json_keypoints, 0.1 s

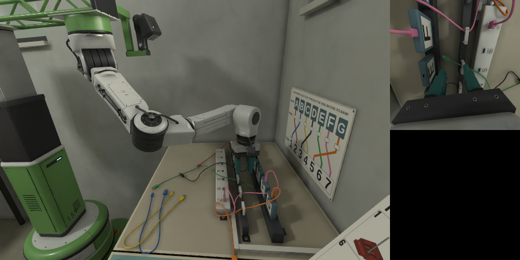R 867 -54 94, -2 0 -100, -98 -21 2, 40. Base. Camera 751 -680 514, -10 93 -36, 99 9 -6
{"arm": {"points": [869.5, -53.5, 214.4, 896.3, -47.3, 93.8, 837.4, -59.9, 95.1]}, "base": [0.0, 0.0, 0.000]}

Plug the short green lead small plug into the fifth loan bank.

{"arm": {"points": [873.4, -57.5, 215.0, 898.8, -59.4, 93.9, 839.0, -52.7, 96.2]}}
